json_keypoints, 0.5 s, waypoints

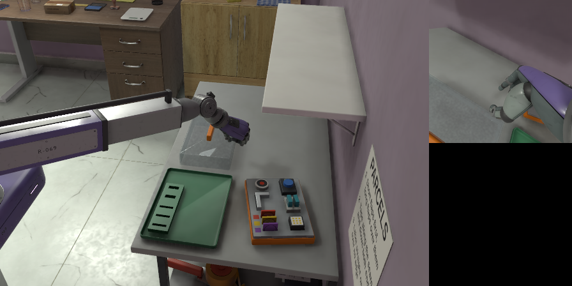R 657 564 110, -2 34 -94, 100 8 1, 21, tips 15 20 122, 15 75 123, 6 37 86, -8 31 78, -18 32 70. Base. Camera 752 -658 997, -12 80 -59, 99 15 0
{"arm": {"points": [659.7, 523.8, 222.7, 636.9, 562.6, 109.6, 677.3, 565.8, 109.9], "thumb": [15.1, 20.0, 122.2], "index": [15.4, 74.7, 123.3], "middle": [6.1, 36.6, 86.4], "ring": [-8.3, 31.2, 78.0], "little": [-18.2, 32.3, 70.2]}, "base": [0.0, 0.0, 0.000]}

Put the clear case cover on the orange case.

{"arm": {"points": [547.7, 586.9, 219.6, 529.0, 647.4, 115.7, 569.4, 646.6, 115.9], "thumb": [15.1, 19.6, 122.5], "index": [15.4, 73.9, 122.9], "middle": [5.8, 36.2, 86.2], "ring": [-8.2, 31.1, 77.6], "little": [-17.7, 32.7, 70.4]}, "base": [0.0, -0.1, 0.000]}
